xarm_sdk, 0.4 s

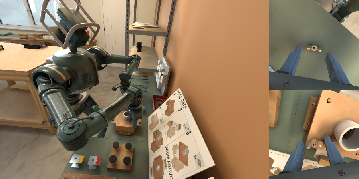R 442 -140 76, 1 0 -100, -66 75 -1, 40. L 318 88 42, 0 -1 -100, -58 82 0, 50. Base. Camera 543 -616 606, -18 83 -53, 97 25 6
right.set_servo_cartesian([441.8, -140.1, 76.4, -179.6, 0.3, -138.5])
right.set_gripper_position(307)
left.set_servo_cartesian([318.4, 88.1, 42.1, -179.8, -0.2, -144.8])
left.set_gripper_position(386)
base.move(0.0, 0.0, 0.0)

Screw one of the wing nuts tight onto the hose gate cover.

right.set_servo_cartesian([454.5, -131.3, 78.0, -179.7, 0.4, -138.5])
left.set_servo_cartesian([318.5, 88.1, 42.3, -179.7, -0.1, -144.8])
base.move(-0.3, 0.2, 0.0)
